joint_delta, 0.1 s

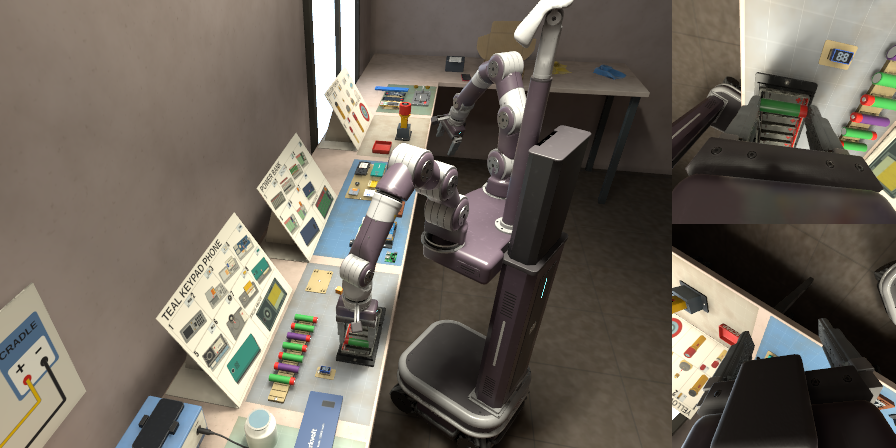R joints 29 -1 25 115 0 17 88, 400 -375 946, 36 -19 -91, -82 41 -41, 94. L joints 92 32 10 98 0 41 -154, 43 607 863, 0 0 -100, 88 48 0, 64. Torso joints 617. Base. Camera -509 1263 1795, 57 -60 -56, -74 -67 -2

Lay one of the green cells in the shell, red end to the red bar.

L510499507507534480466490 B500500500
